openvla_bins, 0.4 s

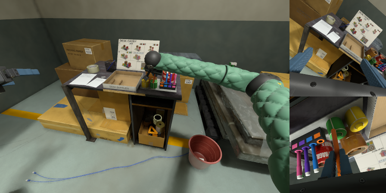R 72 -153 809, 15 19 97, -93 -31 20, 11. L -459 -70 434, 8 -23 97, 94 -29 -15, 110. Base. Camera 486, 0 -81 -59

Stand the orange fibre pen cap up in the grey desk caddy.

162 130 124 147 125 90 0 128 128 128 128 128 128 255 128 128 128
